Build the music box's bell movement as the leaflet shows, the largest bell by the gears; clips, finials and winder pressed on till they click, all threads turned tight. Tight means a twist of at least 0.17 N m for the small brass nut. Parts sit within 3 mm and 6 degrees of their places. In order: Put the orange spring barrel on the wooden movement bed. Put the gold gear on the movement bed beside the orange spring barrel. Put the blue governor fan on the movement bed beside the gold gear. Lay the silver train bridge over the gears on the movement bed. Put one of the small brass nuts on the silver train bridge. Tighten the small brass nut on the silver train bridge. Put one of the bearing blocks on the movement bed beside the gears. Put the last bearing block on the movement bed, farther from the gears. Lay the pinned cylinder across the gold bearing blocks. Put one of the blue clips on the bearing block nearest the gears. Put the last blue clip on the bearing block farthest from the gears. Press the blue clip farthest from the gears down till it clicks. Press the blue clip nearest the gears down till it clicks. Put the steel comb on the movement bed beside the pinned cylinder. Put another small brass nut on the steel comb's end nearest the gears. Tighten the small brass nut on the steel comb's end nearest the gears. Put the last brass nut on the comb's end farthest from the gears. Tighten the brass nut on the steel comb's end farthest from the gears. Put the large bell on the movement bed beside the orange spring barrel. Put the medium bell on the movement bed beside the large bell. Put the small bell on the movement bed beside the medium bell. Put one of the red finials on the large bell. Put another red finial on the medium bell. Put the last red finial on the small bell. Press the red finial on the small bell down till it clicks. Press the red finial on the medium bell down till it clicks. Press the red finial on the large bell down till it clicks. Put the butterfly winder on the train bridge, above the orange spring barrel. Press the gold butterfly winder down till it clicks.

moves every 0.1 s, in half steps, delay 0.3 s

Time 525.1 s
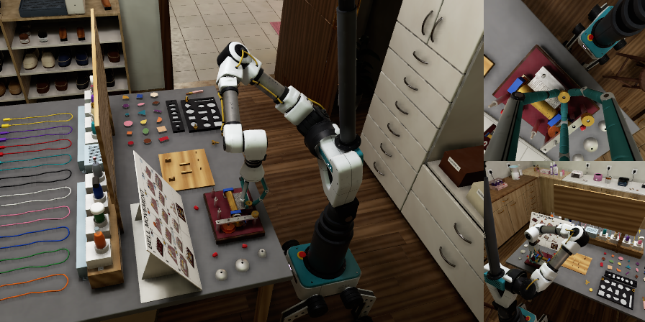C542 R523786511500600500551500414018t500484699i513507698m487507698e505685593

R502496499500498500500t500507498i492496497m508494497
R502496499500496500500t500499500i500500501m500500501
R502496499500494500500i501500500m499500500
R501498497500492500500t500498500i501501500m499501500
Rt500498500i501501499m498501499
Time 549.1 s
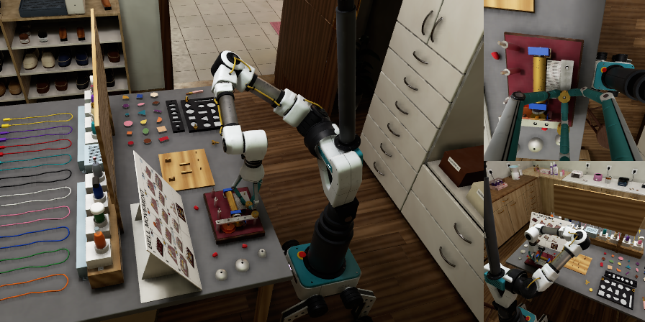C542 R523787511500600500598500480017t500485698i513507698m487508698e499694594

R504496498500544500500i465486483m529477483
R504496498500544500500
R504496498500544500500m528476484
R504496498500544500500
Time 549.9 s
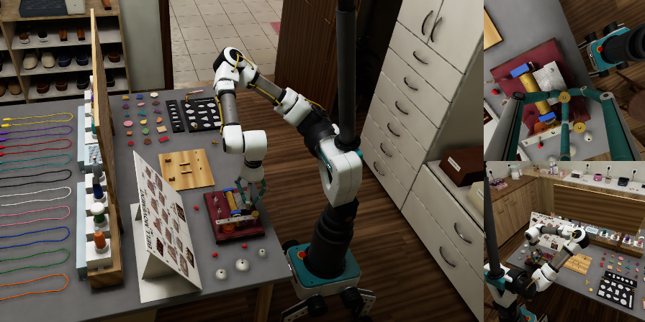C542 R523787511500600500575500434017t500485698i514506698m488509698e501690594

R502498499500500500500i462490483m526473484
hold
Rm525472484
hold
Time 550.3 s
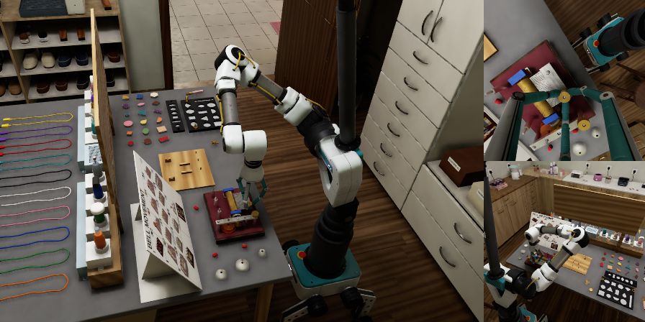C542 R523787511500600500567500425017t500485698i514505698m489509698e502688593

hold
Rt501524491i464488484m526475485
Rt500512496i482495494m512487494
Rt500499500i500500501m500500501
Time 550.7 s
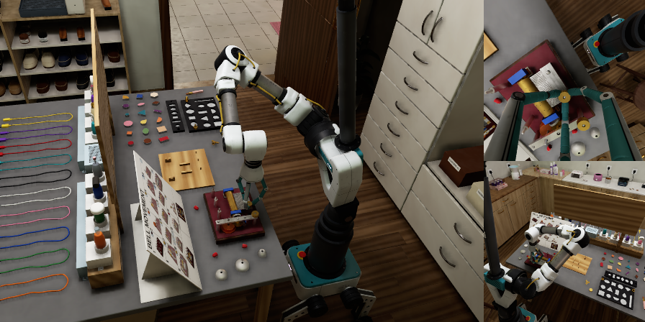C542 R523787511500600500568500426017t500485698i514506698m488509698e502689594

Ri501501500m499500500
Rt500499500i501501500m498500500
Rt500499500i501502499m498500499
Rt500497500i502502500m497501500
R504498498t500497500m497501500
Ri502502500
Rt500498500i502502500m497500500
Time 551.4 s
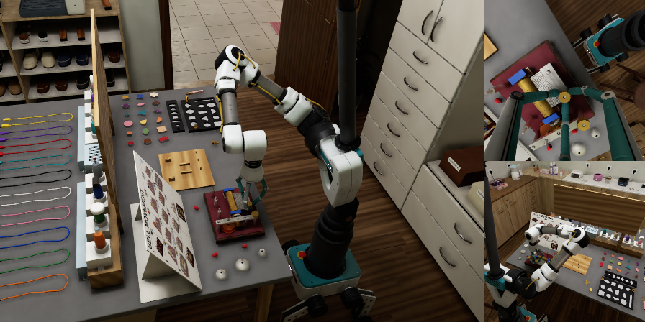C542 R523787511500600500567500426023t500482698i517507699m486511698e502689594

Rt500498501i502503501m497500501
R502488504500498500500t500498501m497500501
R500472511500496500500t500498501
R492464538500488500500
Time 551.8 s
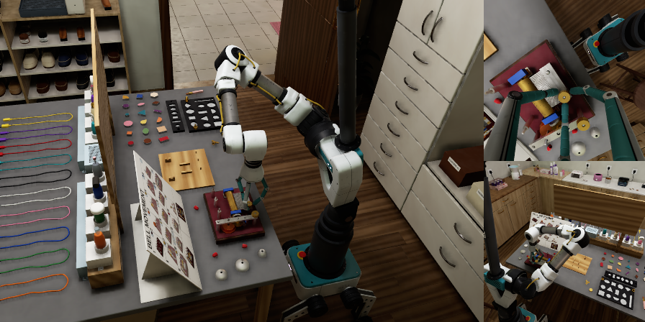C542 R523787511500600500567500426030t500479699i519509699m482512698e502688594

R486468574500478500500
R478476607500468500500
R475482626501462502500e539548647
R475484630501460502500e552554652
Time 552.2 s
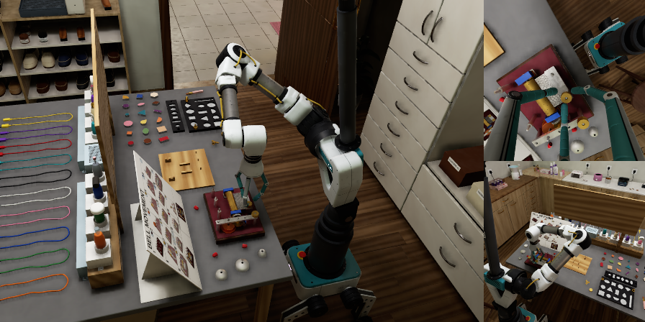C542 R522783513500600500569500428033t500477700i520511700m480512699e503688597

R475484630503458501500
R474486628502458499500
R472490629503458501500
R473494631503460501500
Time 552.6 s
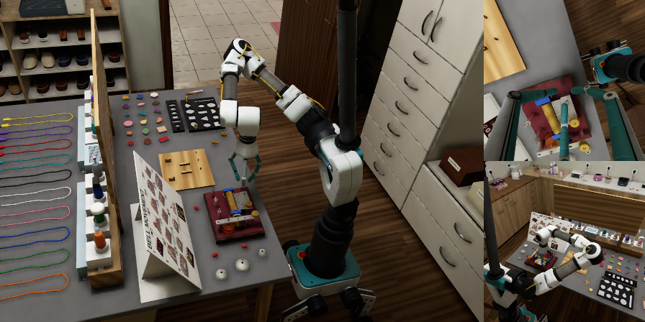C542 R517779536500600499584500446033t500477700i520511700m480512699e509695622

R475498630503458501500e592584609
R475502630503458501500
R474506628503458501500
R475514630503460501500
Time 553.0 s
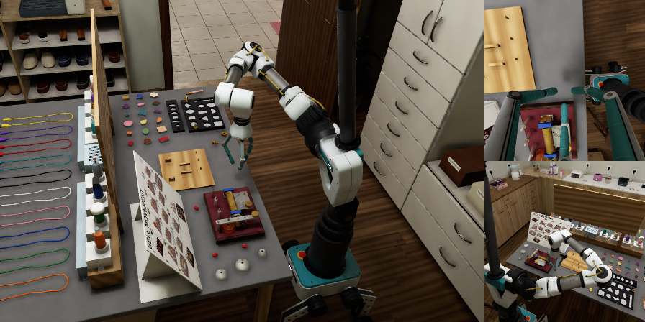C542 R512778559500600499595500469033t500477700i520511700m480512699e522709645

R474520628503460501500
R474526628503460501500
R473530627503460501500
R474532628504460500500
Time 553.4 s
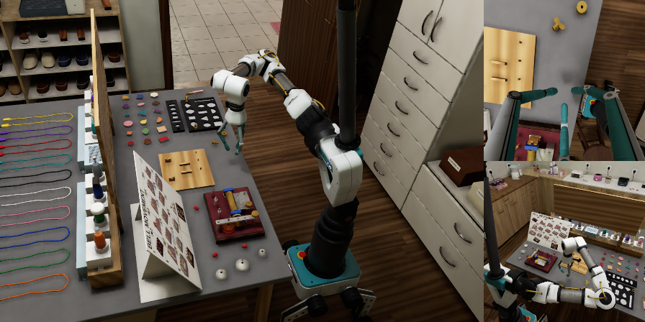C542 R507780582500600498600500493033t500477700i520511700m480512699e539725661

R473534627503460501500
R475532624503460501500
R477532619503462501500
R481526604503466501500e556522509
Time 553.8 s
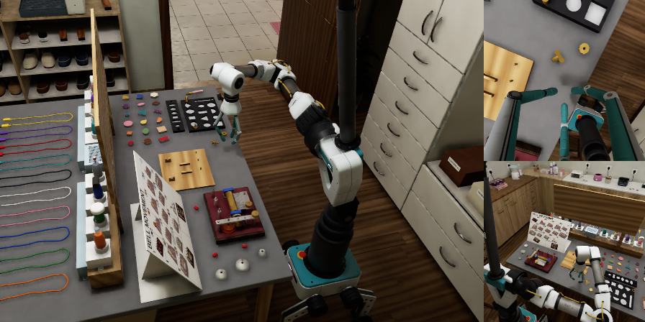C542 R502786605500600499598500517033t500477700i520511700m480512699e555740669

R486520580503474501500e544508507
R491510551503484501500e528496505
hold
hold
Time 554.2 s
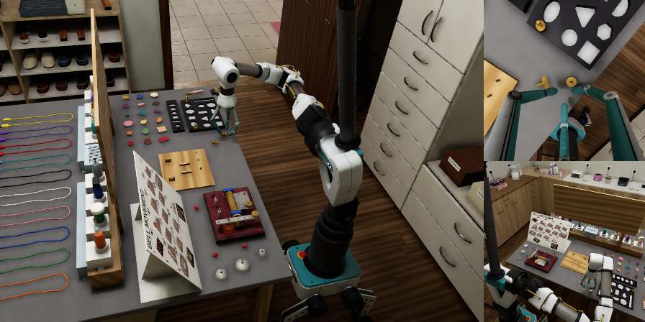C542 R498791625501600499592500538033t500477700i520511700m480512699e567748671

hold
hold
hold
R501500497
R500514500501498502500
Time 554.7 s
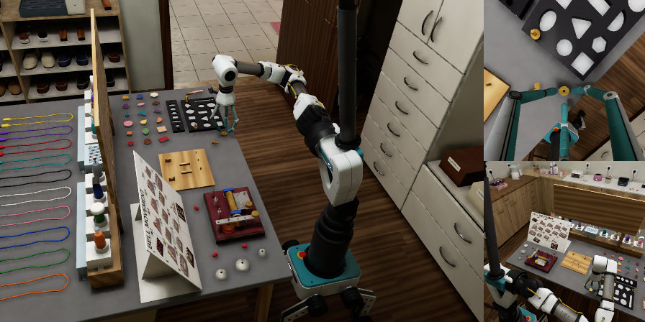C542 R497792630500600500590500543033t500477700i520511700m480512699e570747672

R498530501
R500538500
R502536499
R504522498
hold
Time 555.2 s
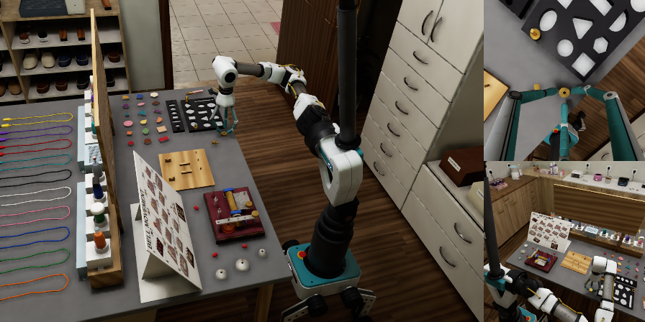C542 R496795630500600500590500543033t500477700i520511700m480512699e571747672

hold
hold
Rt500503500i497499500m502499500
Rt500505500i495498500m504498500
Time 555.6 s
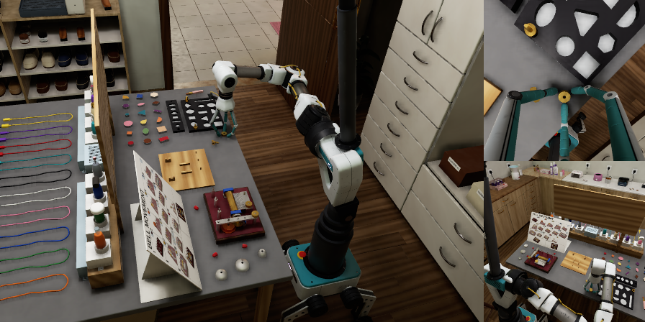C542 R496800630500600500590500543033t500477700i520511700m480512699e572748672

Rt500505500i495498500
Rt500505500i495497500m504497500
Rt500505500i496497500m504497500
Rt500501500i498499500m500499500
Rt500506497i492495496m507496497
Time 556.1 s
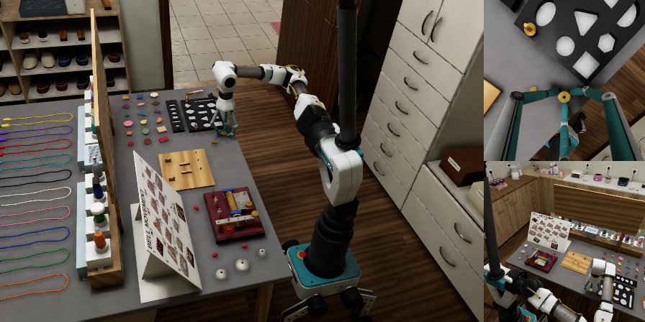C542 R496800630500600500590500543025t500481700i516510700m483510699e572748672

Rt500512495i484491493m514492494
Rt500516494i480488491m519489492
Rm520489492
Ri481487492
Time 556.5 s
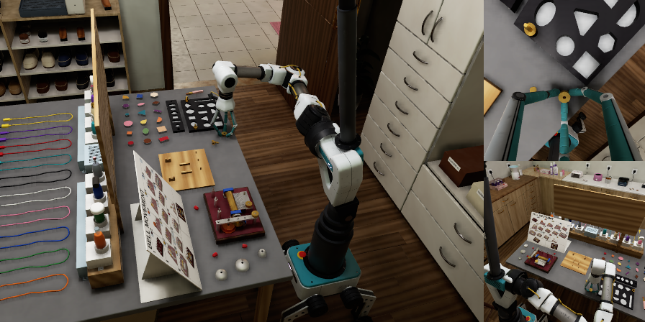C542 R496800630500600500590500543022t500483700i515509700m485509700e572748672

hold
Rt500512497i484489494m516491494
Rt500510497i486491495m514492495
hold
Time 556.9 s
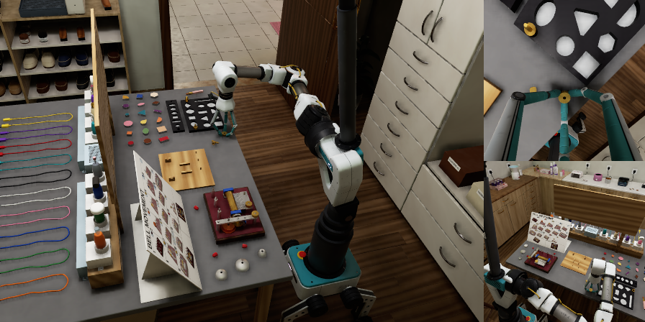C542 R496800630500600500590500543018t500485698i513508699m486508699e572748672

R501490493500496500500i486491494
R504474485500486500500
R507466466500468500500
R512468443500444500500
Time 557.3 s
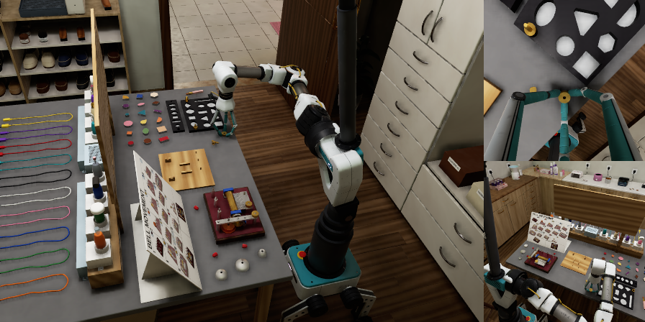C542 R496800630500600500590500543018t500485699i513508699m486508699e572748672

R517476423500426500500e468488496
R521480413500416500500e464488496
R521482411500412500500e456484493
R523482410500410500500
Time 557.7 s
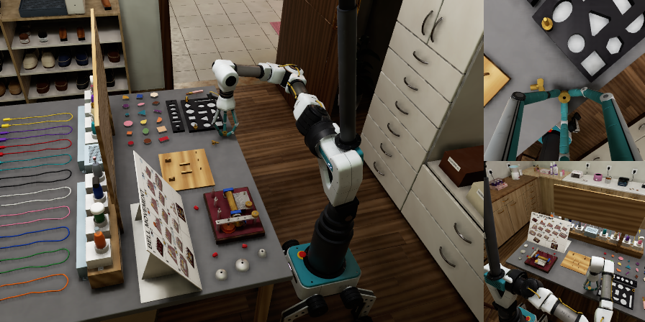C542 R497796625500600500582500558018t500485699i513508699m486508699e570746672

R521482411499410498500
R523482410499410498500
R521482411499412498500
R521482411498412501500
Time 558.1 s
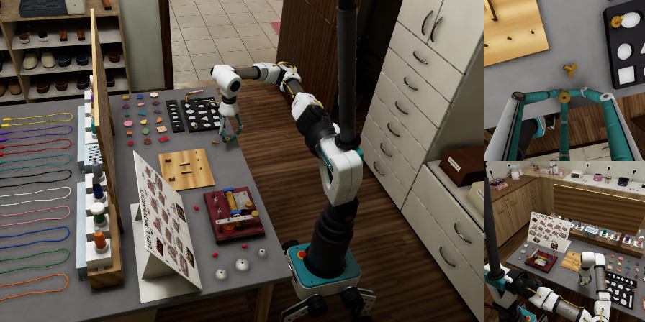C542 R500793610499600500542500591018t500485699i513508699m486508699e562743670

R523482410498412501500i486490494m515493494
R523482410500410500500
R522482408499410498500e429460465
R520482409499410498500e429456461
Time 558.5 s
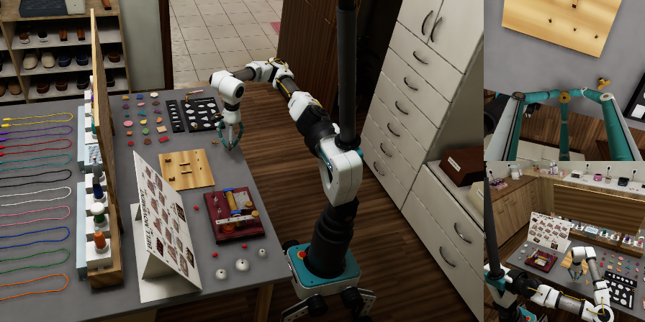C542 R504790595500600500489500599018t500485699i513508699m486508699e550737667

R523482410499412498500
R523484410498412501500
R523484410497412499500e432460447
R521484411498410501500i485492494m514492495e431458440
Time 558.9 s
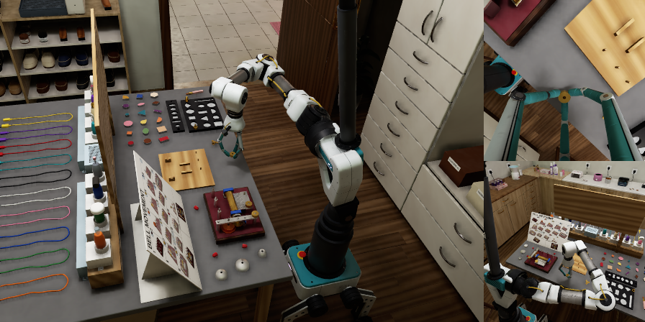C542 R507788579500600501439500580018t500484699i514507699m487508698e537729661

R521482411500410500500e433462435
R521482411500410500500e433466431
R523482410499412498500e435470423
R523482410499412498500e439474424
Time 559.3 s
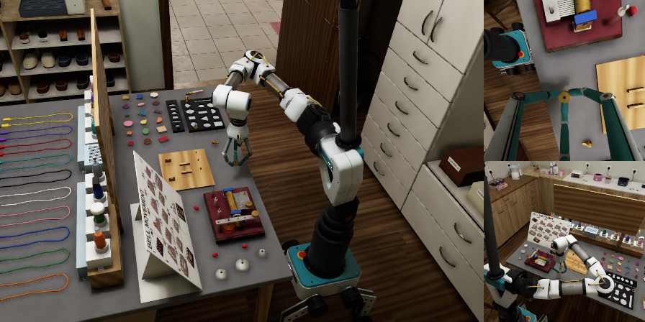C542 R510786566500600500410500544018t500484699i514507699m487508698e523721650

R523482410499412498500e443474418
R521482411498410501500
R523482410498412501500
R523484412498412501500
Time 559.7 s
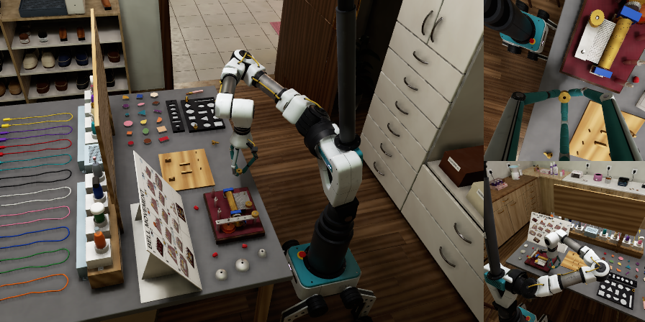C542 R513783550500600501400500491018t500485699i513508699m487508699e511714636

R518494425499426498500e463496422
R514506446500446500500
R510512467498468501500
R506510484
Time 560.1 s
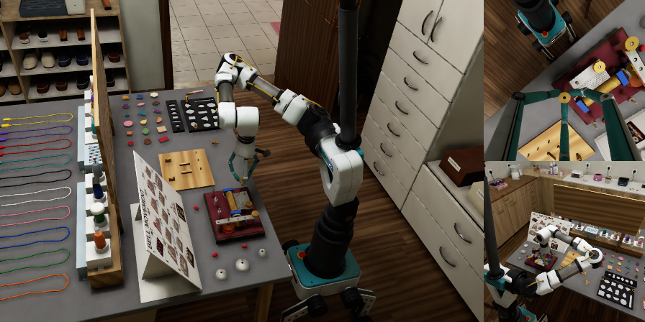C542 R517780533500600501423500436018t500485699i513508699m487508699e501710619

hold
hold
R502498499500500500500
Rm514491494
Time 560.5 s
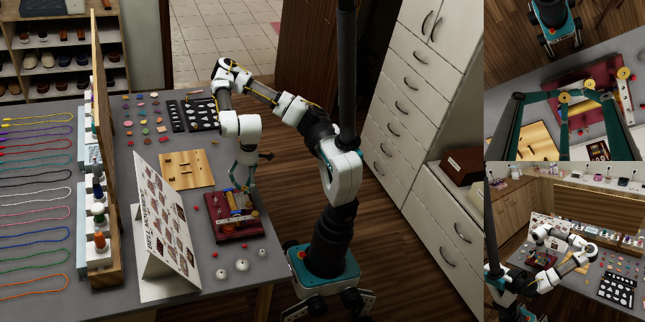C542 R519781526500600500441500419018t500485699i513508699m487508699e497710611

hold
R504502498499500498500
R504504498497500499500
R504508498
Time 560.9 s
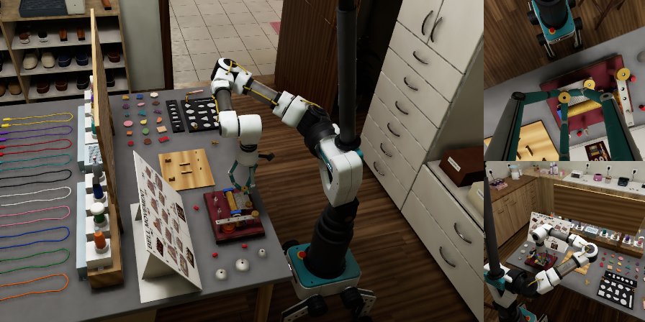C542 R519782526500600500442500418018t500485699i513508699m486508699e497711611

R502510499
R504510498
R502510499
R504510498
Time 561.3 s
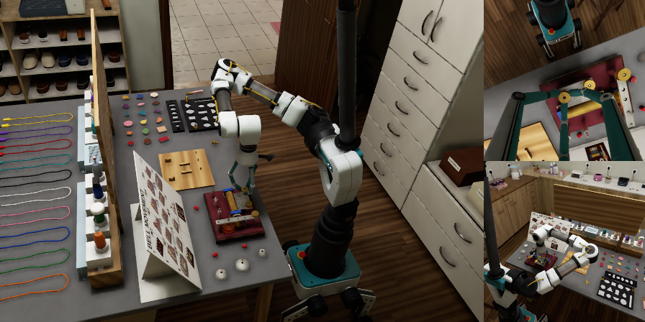C542 R519783526501600499442499418018t500484699i513508699m486508699e497712612

R502510499
hold
hold
Ri486490494m515492495
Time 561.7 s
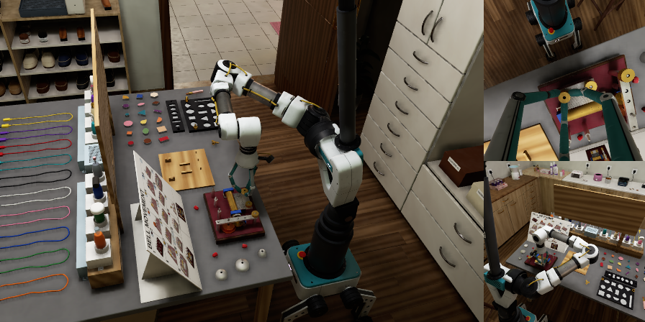C542 R519785526501600499442499418018t500485699i513508699m486508699e497713612

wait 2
R504500498502546499500t500510497m514493495e503494507
R503500497501590497500i487491495
R503498497501624497500i485491494e510478509
R503498497501634497500t500511497i483491494m515490494
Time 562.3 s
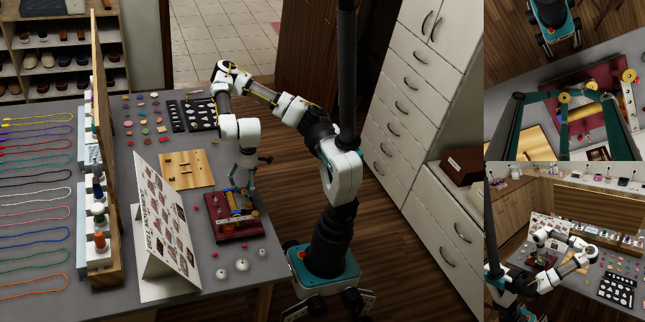C542 R519786526501600499442499418018t500485699i513508699m486508699e497713612

R503498497502636499500t500513496i482490493m517489493e512472508
R501500497502636499500i481490492m517488492
R501498497502636499500e512474508
R502500499500636500500
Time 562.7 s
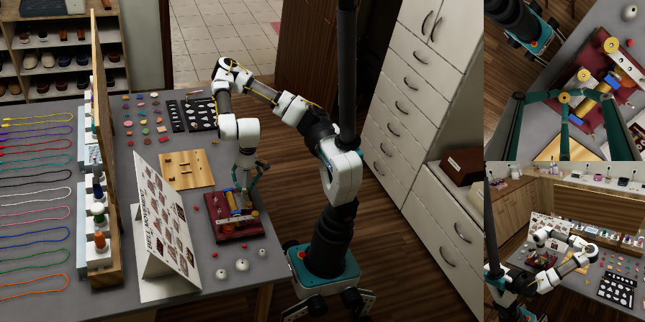C542 R519786526501600499406501467018t500484699i514507699m487509699e498710612

R502498499499636498500t500511496i485491494m514491494e517474510
R502498499499638498500t500509497i487493495m513493495
R502498499501638497500t500511496i485491494m515491494e518470506
R502500499502636499500t500513496i483490493m517490493
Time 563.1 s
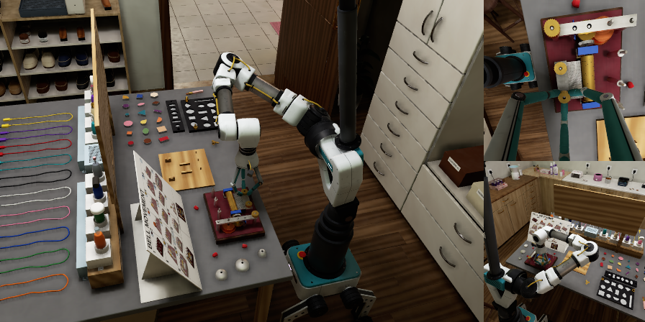C542 R519786526501600499411501546018t500484699i513507699m486508698e500705612

R501498497502636499500i482490493m517489493
R502498499502636499500e518468501
R502498499501636497500
R502498499501636497500t500511497i485491495m514491495
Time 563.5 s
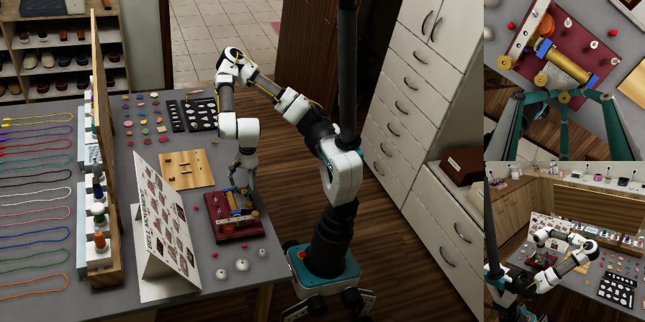C542 R519786526501600498473502596018t500484699i513507699m486508698e502699613

R502498499501638497500t500512496i483490493m516490493e520468500
R502498499502638499500t500508498i488493496m512492496
R504498498502636499500t500510497i486492495m514491495e524460494
R502498499502636499500t500512497i484491494m516490494e514478498
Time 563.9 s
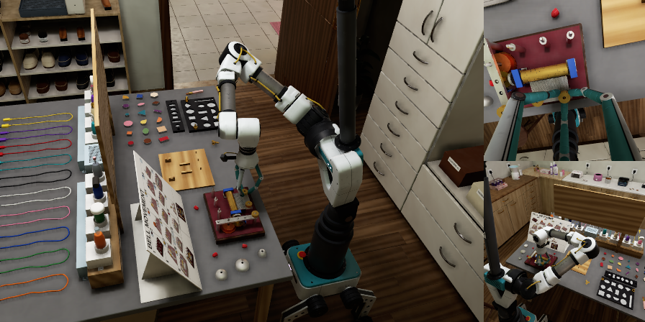C542 R519786526501600498552501586018t500485699i513508699m486508698e505694612

R502498499502636499500t500514496i482490493m517489493
R502498499501636497500t500513496e502502504
R504498498501636497500e500504504
R504498498501636497500
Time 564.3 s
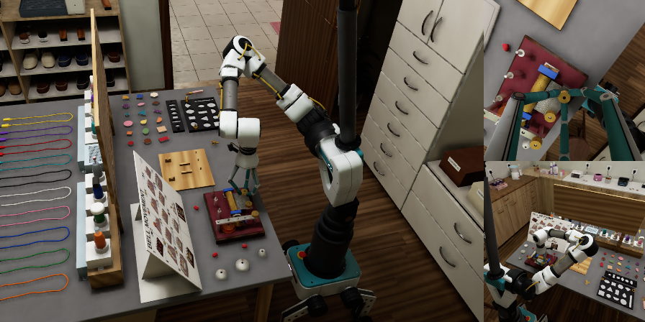C542 R519786526501600498598500521018t500485699i513508699m486508699e509687611

R504498498502638499500e502498504
R504498498502630499500
R502498499500592500500
R502498499500548500500
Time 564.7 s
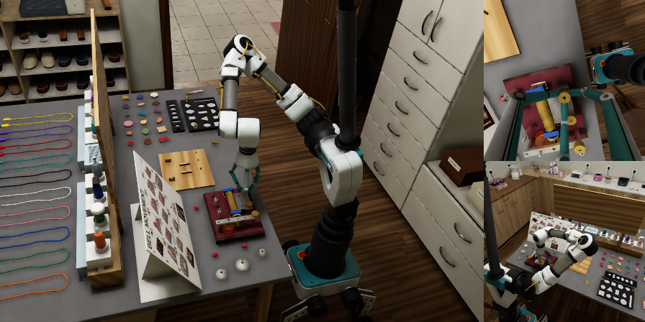C542 R519786526501600499582498443018t500485699i513508699m486508699e510686611

Rt500508497i487493495m512492495
hold
hold
Rt500508498
